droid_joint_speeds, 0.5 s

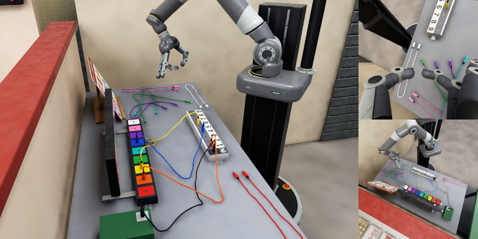R joints 74 36 -19 92 -23 99 -95, 70 -454 1013, -5 49 -87, 85 -43 -30, 15, tips 0 -21 158, 30 123 159, 0 18 160, -30 125 157. Torso joints 780. Base. Camera 1370 367 1535, -74 -47 -48, -53 85 -1

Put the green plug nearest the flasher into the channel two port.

[0.35, 0.63, 0.37, -0.38, -0.21, 0.22, -1.26, 0.90, 0.000, 0.000, 0.000, 0.000, 0.000, 0.000, 0.000, 0.000, 0.000, 0.000, 0.000, 0.000, 0.000, 0.000, 0.000, 0.000]
